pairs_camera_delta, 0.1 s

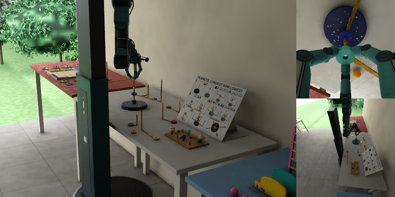R -93 -146 2502, -1 96 27, -75 17 -64, 28, tips 0 -23 151, 19 11 151, -19 11 151. Base. Camera 769, 0 -96 -28

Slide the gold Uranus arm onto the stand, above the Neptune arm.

position x=-1 y=+30 z=+9 rotation rx=+0.5 ry=+0.1 rz=-0.4 grip=-15 thumb thumb_x=+0 thumb_y=+25 thumb_z=-13 index index_x=-32 index_y=-18 index_z=-23 middle middle_x=+33 middle_y=-18 middle_z=-24 | base forward=+0 left=+0 turn_left=+0.0
